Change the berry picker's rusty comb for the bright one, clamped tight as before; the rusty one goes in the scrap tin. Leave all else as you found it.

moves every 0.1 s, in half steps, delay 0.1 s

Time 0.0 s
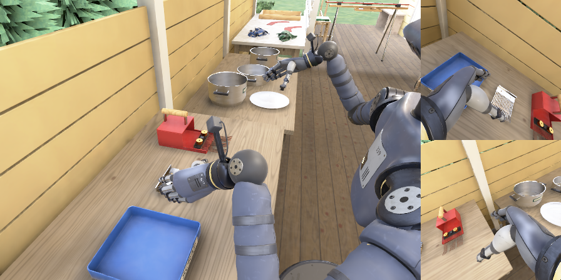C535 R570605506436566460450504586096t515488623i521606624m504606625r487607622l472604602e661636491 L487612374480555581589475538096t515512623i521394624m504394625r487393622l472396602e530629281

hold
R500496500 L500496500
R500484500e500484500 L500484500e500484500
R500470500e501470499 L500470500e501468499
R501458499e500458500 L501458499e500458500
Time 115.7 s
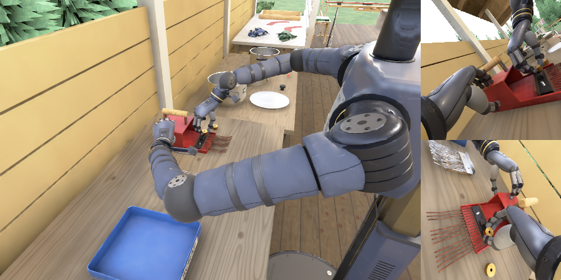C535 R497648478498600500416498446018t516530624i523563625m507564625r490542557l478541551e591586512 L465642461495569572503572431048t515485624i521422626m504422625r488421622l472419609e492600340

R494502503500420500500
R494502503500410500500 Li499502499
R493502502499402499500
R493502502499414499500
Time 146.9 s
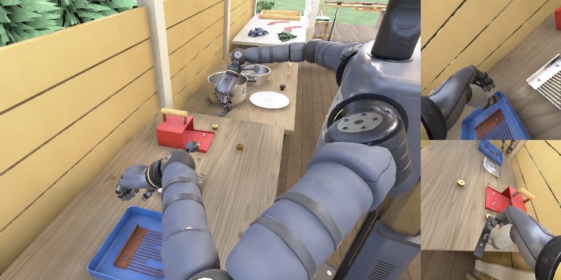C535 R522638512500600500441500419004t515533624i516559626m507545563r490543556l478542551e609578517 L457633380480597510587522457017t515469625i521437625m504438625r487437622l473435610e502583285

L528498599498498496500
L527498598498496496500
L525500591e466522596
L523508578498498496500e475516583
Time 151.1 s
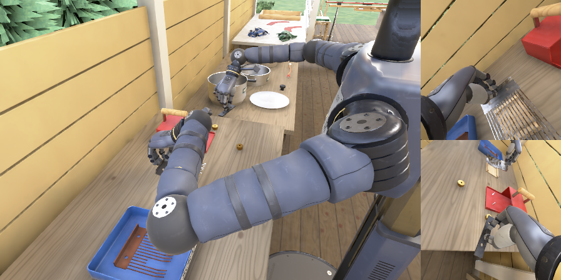C535 R522638512500600500441500419004t515533624i516559626m507545563r490543556l478542551e609578517 L467632417484598507590518460000t518458624i526445625m503448625r488450621l472448609e489592322

L540494581
L544500587t500467482i494518492e504508596
L547504590e508504600
L547504590500498500500e517506600
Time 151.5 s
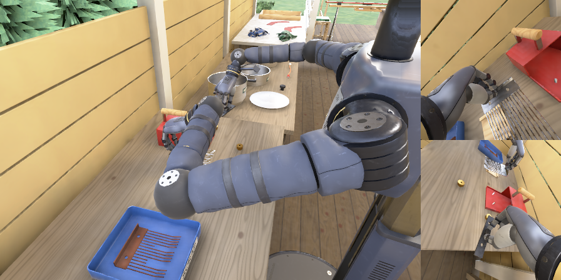C535 R522639512500600500441500419004t515533624i516559626m507545563r490543556l478542551e609578517 L477632436484598507590517460000t518460625i529448624m503448625r488449622l472448609e489594343

L547502590e524506598
Rt503513496 L547502590e529502595
L547504590t500464481i492516492r501505497e535500595
L546506586e539498588
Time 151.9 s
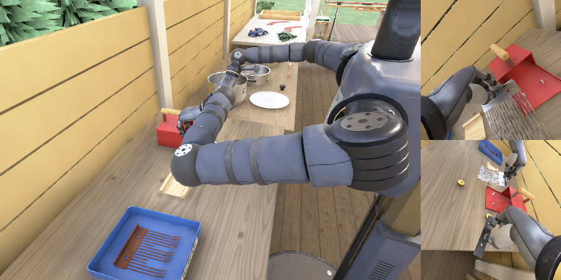C535 R522639512500600500441500419004t516533625i516559626m507545563r490543556l478542551e609578517 L487633456484599506590517461000t517459625i525446625m503448625r488450621l472448609e496594365

L540508578e536484579
L526514560501498499500i503515494m502508496r500501500e528478561
L510522539
L499530521
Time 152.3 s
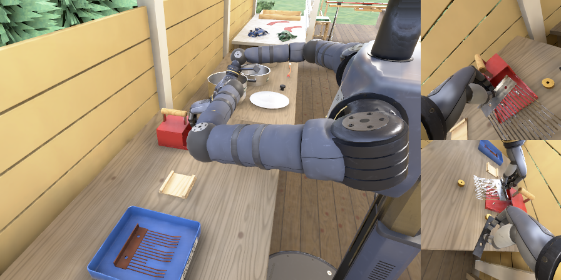C535 R522639512500600500441500419004t516533625i516559626m507545563r490543556l478542551e609578517 L493637470484599506591517462000t516457624i518444625m504448625r488452620l472448609e502592378

L493534510t500468482i502518492m501507496r500501499
L490528505
L493520502
L497512500
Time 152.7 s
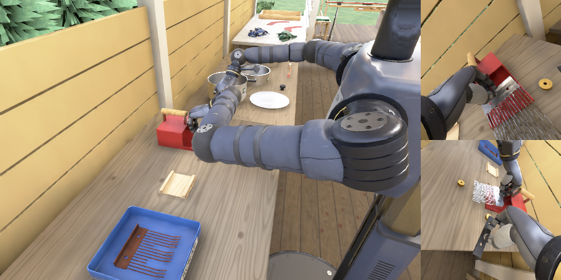C535 R522639512500600500441500419004t516533625i516559626m507545563r490543556l478542551e609578517 L491643472484599507591517462000t517458624i524445625m505447625r488450621l472448609e504595379

L497506500
Lt498467482i495517491r501505498
hold
hold
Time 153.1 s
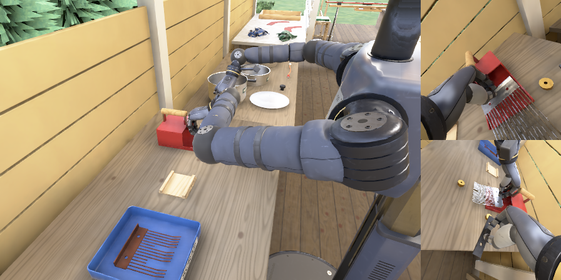C535 R522639512500600500441500419004t516533625i516559626m507545563r490543556l478542551e609578517 L491644472484599507591517462000t515457624i517444625m505448625r488453620l472448609e504595379

Rt500513496 Li503517493m500507497
hold
hold
L501500499499504499500
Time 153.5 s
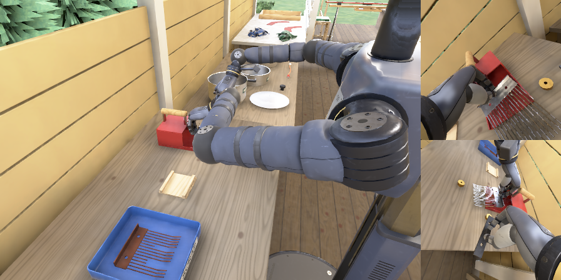C535 R522639512500600500441500419004t515533624i516559626m507545563r490543556l478542551e609578517 L491644472484599507591517462000t516457624i519444625m505447625r488452620l472448609e504595379

L501500499497510497500
L501500499497514497500
L503502500497518494500
L503502500495520493500
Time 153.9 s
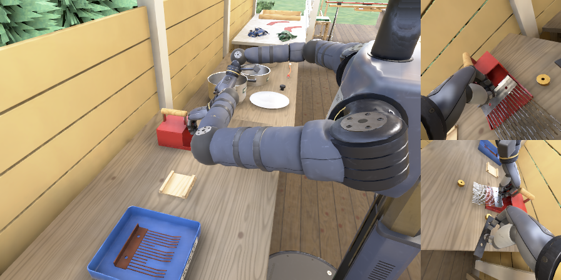C535 R522639512500600500441500419004t515533624i516559626m507545563r490543556l478542551e609578517 L491645472488599506587514452000t516457624i519444625m505447625r488452620l472448609e503595377

L503502500495518493500t499468483i500518492r501503498e488490489
L503502500497510497500
L500500500499504499500
hold
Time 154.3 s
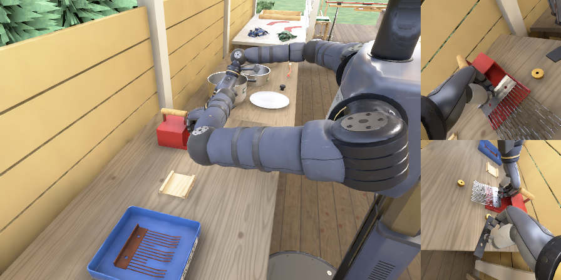C535 R522639512500600500441500419004t515533624i516559626m507545563r490543556l478542551e609578517 L492645472491599504582510444000t515457624i517444625m505448625r489453619l472448609e501594376

hold
hold
L501502499500502500500
L501506499t498469483i503519492r500501499
L501510499
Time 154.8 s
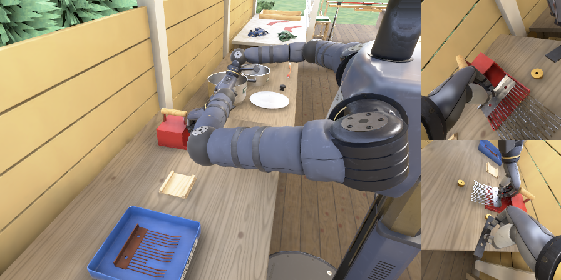C535 R522639512500600500441500419004t515533624i516559626m507545563r490543556l478542551e609578517 L492646472491600504582510444000t515457624i517444625m505448625r489453619l472448609e501594376

L501512499501500499500
L501514499
L500512500
L500506500
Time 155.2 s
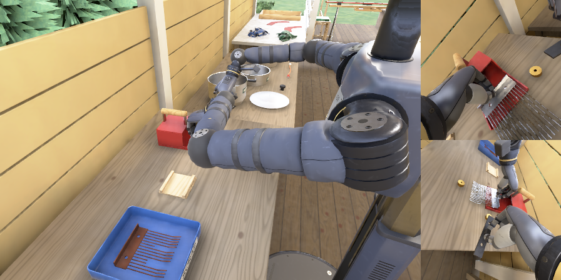C535 R522639512500600500441500419004t515533624i516559626m507545563r490543556l478542551e609578517 L492649472492600505582510443000t515457624i516444625m505448625r489453619l472448609e502596375

hold
Lt498469483i503520491
hold
hold
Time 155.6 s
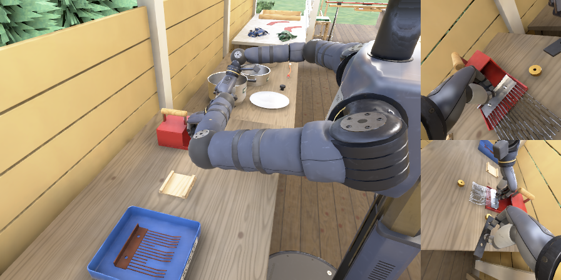C535 R522639512500600500441500419004t515533624i516559626m507545563r490543556l478542551e609578517 L492649472492600505582510444000t515457624i520444625m505447625r488453619l472448609e502596375

L500502500502500504500t496469483i498518492
L501508501502500507500
L501512501503500508500
L500512500503500511500i501519491
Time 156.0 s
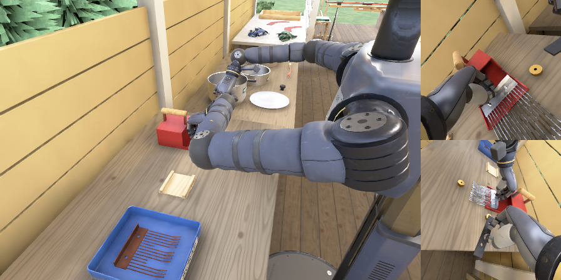C535 R522639512500600500441500419004t515533624i516559626m507545563r490543556l478542551e609578517 L492650472488599506582513444000t515457624i518444625m505447625r488452619l472448609e503597376

L499510499503500511500
L499508499505502513500
L500504500502502510500
L500504500502500504500t496471484i501521490
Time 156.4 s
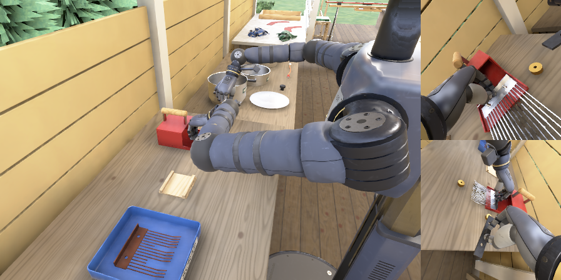C535 R522638512500600500441500419004t515533624i516559626m507545563r490543556l478542551e609578517 L491652472479597509580522444000t515456624i518443625m505447625r488452619l472448609e503598375

hold
L499504499500500500500i500520491
Li496518492
Lt494470484i495517493
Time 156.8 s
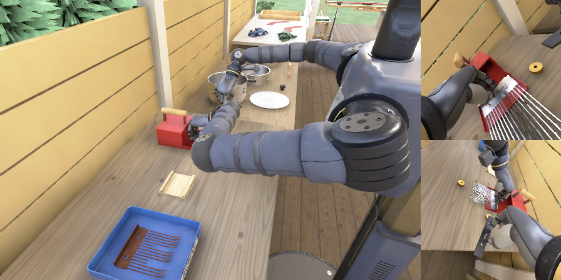C535 R522638512500600500441500419004t515533624i516559626m507545563r490543556l478542551e609578517 L491652472478597509580523444000t517457624i525443626m505447625r488452619l472448609e503598375

L500506500500500500500t496477489i496513495m500505497r500502499
Lt499492497i500505498m500502499r500501500
L497504500t501501500i503500500m500500499r500499500l500499500
Lt501503500i503499500m500499500r500498500l500497500
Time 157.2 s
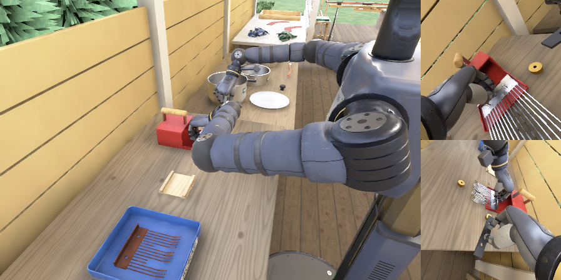C535 R522638512500600500441500419004t515533624i516559626m507545563r490543556l478542551e609578517 L491652472478597509580523444000t517457624i523442626m505446626r488451620l472448609e504598376

Lt500504500i502497500m500497500r500497500l500496500
Lt499504500i501496499m500496500r500496500l500495500
Lt498510500i499494499m500493500r500491501l501493500
L501498499t498512501i497496500m500495500r500491501l500493500
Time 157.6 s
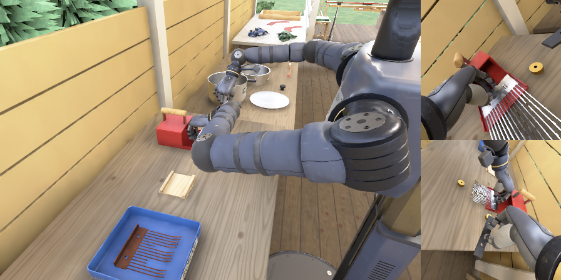C535 R522639512500600500441500419004t515533624i516559626m507545563r490543556l478542551e609578517 L491652472478597509580523444004t517459623i526438625m505443625r488447620l472443609e504599376

L501492499t498513501i497500500r500493501l500494500
L501484496t498510501i497503500
L501472493t499503501r499499501
L504460484t500498500
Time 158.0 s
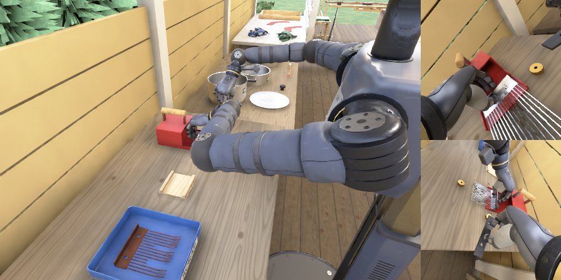C535 R522639512500600500441500419004t515533624i516559626m507545563r490543556l478542551e609578517 L491650472478597509580523444019t515472624i522437625m505439625r488439621l472436609e502597375

L508452477t501496500
L509448473t501496500
L507448471m499500500
L508460477t500499500
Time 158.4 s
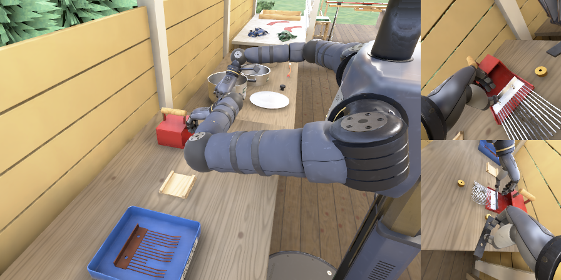C535 R522639512500600500441500419004t515533624i516559626m507545563r490543556l478542551e609578517 L493639467478597509580523444015t515469624i521438625m505439625r487438622l472436609e498594370

L506474484
L502486491
hold
L500498500
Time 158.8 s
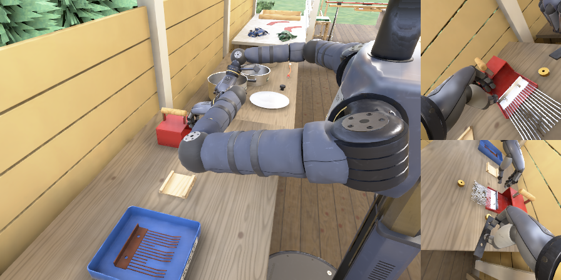C535 R522639512500600500441500419004t515533624i516559626m507545563r490543556l478542551e609578517 L494634464478597509580523444015t515468624i521438625m504439625r487438622l472436609e497593369

hold
hold
hold
R494500492500498500500 L491498492504506504500t500509500i500492500m500491500r500491500l500491500
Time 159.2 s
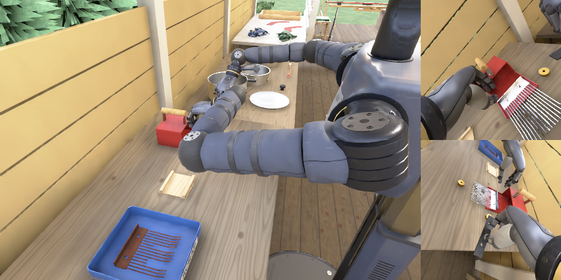C535 R522639512500600500441500419004t515533624i516559626m507545563r490543556l478542551e609578517 L494634464478597509580523444015t515468624i521438625m504439625r487438622l472436609e497593369

R488500483500496500500 L482496484512516508500t500517500i500484500m500483500r501488500l500486500
R480498471500492500500 L468494470520530513500t500515500r501488500l500487500
R472498460500490500500 L456492462529540519500r500490500l500491500e463500387
R466498452500490500500 L443492464532548519500
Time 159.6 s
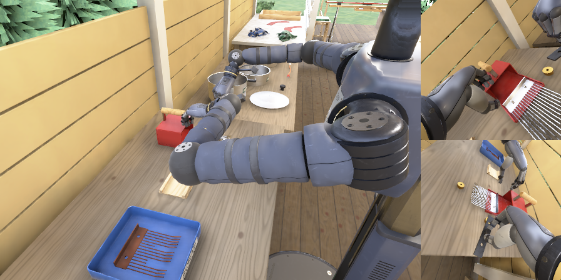C535 R518639506500600500445500416004t515533624i516559626m507545563r490543556l478542551e605579517 L487632459472592528564539434046t515484624i521423625m504422625r488425622l472421610e491593352

R466500452500488500500 L434494471532554516500
R467500456500488500500 L430500482530556514500
R467500459500490500500 L427506490527556512500
R467500456500490500500 L431512498523552508500
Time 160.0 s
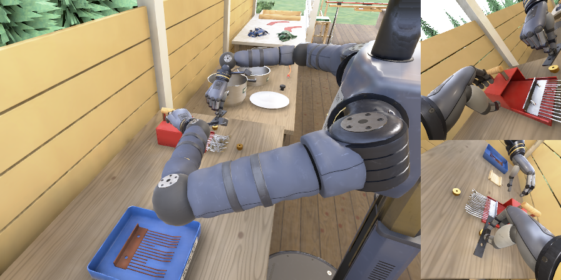C535 R510639496500600500453500412004t515533624i516559626m507545563r490543556l478542551e596581515 L473631456480580557528560426048t515485624i521422625m504422625r487421622l472419610e489594331

R466500455500488500500 L437518507519546506500
R466498452499486501500e456500489 L455524516514534505500
R464500450499488501500 L480530522510522501500
R464500450500488500500 L497530521506510500500
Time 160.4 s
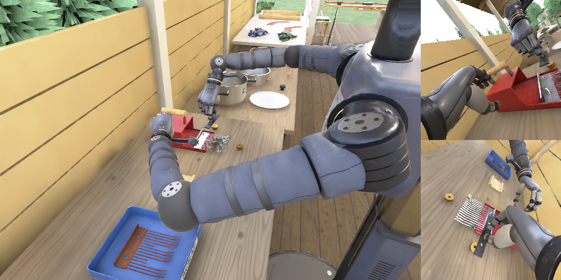C535 R503639485500600500461500408004t515533624i516559626m507545563r490543556l478542551e587582512 L463637459494573569506569428048t515485624i521422625m504422625r487421622l472419610e491600336

R466498452500488500500 L503528517
R467500453501488501500 L502524510
R469504457501490501500 L502522504
R476510467500492500500 L501520501
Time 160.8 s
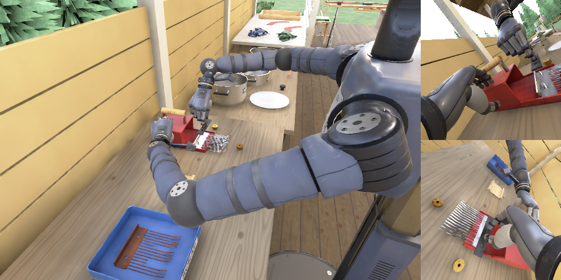C535 R495639475500600500470500405004t515533624i516559626m507545563r490543556l478542551e577584508 L463642462495572570505570428048t515485624i521422625m504421625r487421622l472419610e494604341

R485516478500494500500 L500524500
R494524489 L500526500i499501500m501503500
R496528499 L500526503
R496524502 L500526503i499504500m501507500
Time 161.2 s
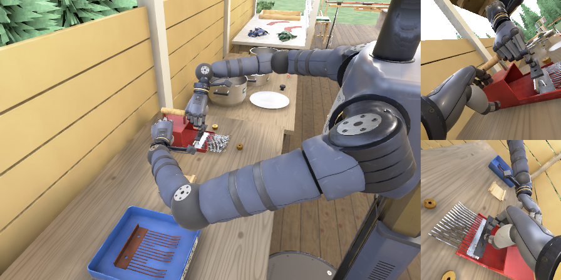C535 R494643471500600501472501404004t515533624i516559626m507545563r490543556l478542551e574586505 L464643461495570571505571430052t515485624i521418625m504417625r487421622l472419610e495606341

R497518503 L500526503i500505500m501508500
R497512503 Li500506500m501509499
Li500507500m501511499
Lm500512499
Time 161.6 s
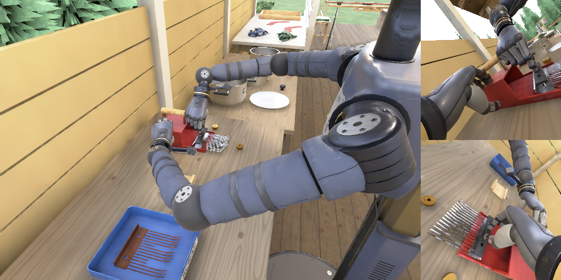C535 R493646471500600501472500404004t515533624i516559626m507545563r490543556l478542551e574587505 L464643461495570572505572431052t515485624i521419625m504417626r487421622l472419610e495607341

Li499508500m500512499r501502500
Li499508500m500513499
Li500509500m501514499
Lm501515498
Li500509499m501515498
Lm501515497
Li500509499m501516497
R496504504 Lm501516497r499499500
R495504506 Lm501516497
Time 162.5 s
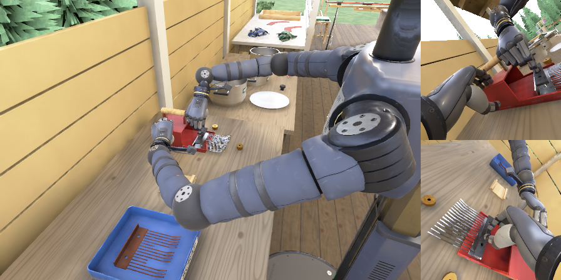C535 R493646472500600501472500404004t515533624i516559626m507545563r490543556l478542551e574587505 L464643462495569572505572431050t515485624i521421625m504419626r488422622l472419610e495607341

Lm501517497
hold
Lm501518496
hold
Li499509499m501518496
R496506502e497494500 Lm501519496
R496508502499502499500
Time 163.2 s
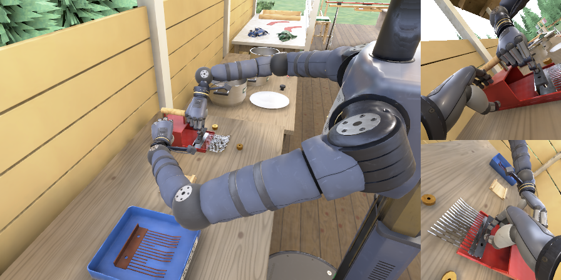C535 R493646472500600500472500404004t515533624i516559626m507545563r490543556l478542551e573587505 L464643462495569572505572431049t515485624i521422625m504419625r487421622l472419610e495607341

R497510500t502513496i502489497 Lm501519496
R497512500500502500500 Lm501519496
R497512503 Li500508500m501520496
R497510503
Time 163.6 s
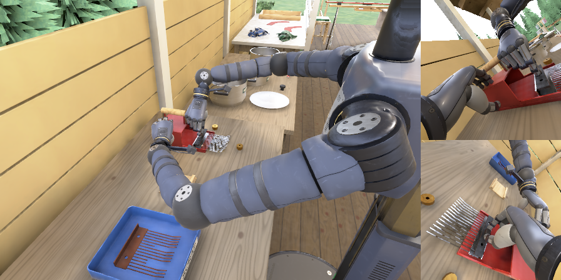C535 R493648472500600500471500404003t515534624i516560626m507545563r490543556l478542551e573588504 L464642462494569572505572431049t515485624i521422625m504420626r487421622l472419610e495607341

Rt502511497i501489496 Lm501520495
R496504502t502510497i501490497 Li500507499m501520495
Rt501509497i501491497
Rt501510497i501490497 Lm501520494
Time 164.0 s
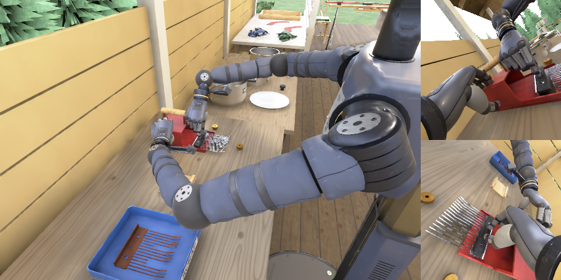C535 R493649472500600500471500404004t516534624i516560626m507545563r490543556l478542551e573588504 L464642462494569572505572431048t515485624i521423626m504420626r487421622l472419610e495607341

Rt501511497 Lm501521494
Rt501512496i502488496 Li500506499
hold
R499506501
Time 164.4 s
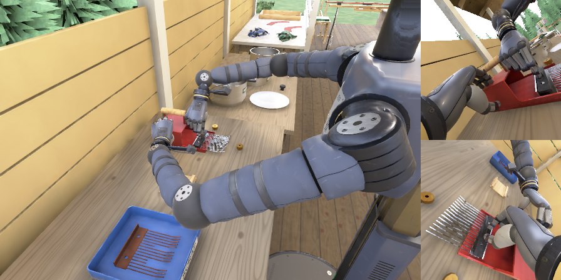C535 R493649472500600500471500404003t516534624i516560626m507545563r490543556l478542551e573588504 L463642462494569572505572431048t515485624i521423625m504421625r487421622l472419610e495607341

R499508501 Li499505500
R497512503 Lm501521494
R496512502
Li500505500
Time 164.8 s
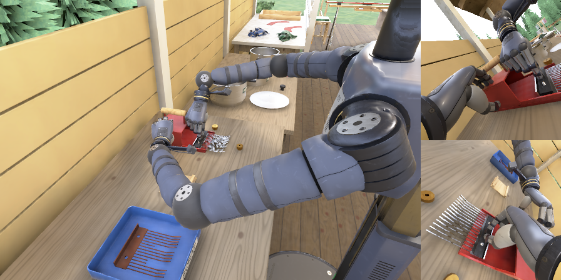C535 R493650472500600500471500404004t516534624i516560626m507545563r490543556l478542551e573589504 L464642462494569572505572431048t515485624i521423625m504421625r487421622l472419610e495607341

R497506503 Li500504500
Lm500521494
hold
Lm500520495
hold
